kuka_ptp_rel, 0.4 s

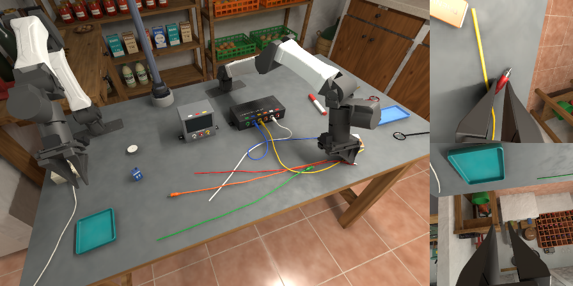R joints -2 -9 117 22 90 -2, 450 -312 154, 76 -2 -64, 0 100 -3, 19. L joints -12 61 41 56 84 -117, 656 444 18, 38 -3 -92, 89 -27 38, 15. Camera 872 -115 599, -63 26 -73, 44 90 -6

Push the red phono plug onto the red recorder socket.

L: PTP_REL {A1 0.24, A2 0.25, A3 -0.23, A4 -1.03, A5 -0.13, A6 0.22}
L: GRIP(0.0)
